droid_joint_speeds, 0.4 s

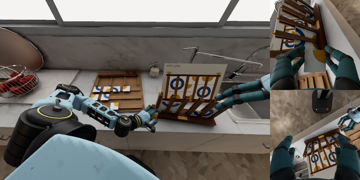R joints -37 136 68 110 -50 94 150, 380 -158 1307, 0 0 -100, 0 100 0, 112, tips 19 -66 131, 19 66 131, -19 66 131, -19 -66 131. L joints 38 59 -90 142 -23 -59 100, 385 69 1033, 78 -41 -48, -56 -11 -82, 51, tips 18 33 131, 19 -33 131, -19 -35 131, -19 36 131. Torso joints 834. Base. Head 32 49. Camera 120 42 1531, 56 34 -75, 52 -85 0

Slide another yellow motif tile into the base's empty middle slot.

[0.00, 0.01, 0.00, -0.01, 0.00, 0.00, 0.00, 0.00, 0.000, 0.000, 0.000, 0.000, 0.000, 0.000, 0.000, 0.000, 0.000, 0.000, 0.000, 0.000, 0.06, -1.12, -0.02, -0.58, -0.55, -0.56, -0.41, 0.55, 0.000, 0.000, 0.000, 0.000, 0.000, 0.000, 0.000, 0.003, -0.002, 0.000, -0.005, -0.002, -0.002, 0.000, 0.000, 0.000, 0.00, 0.00]
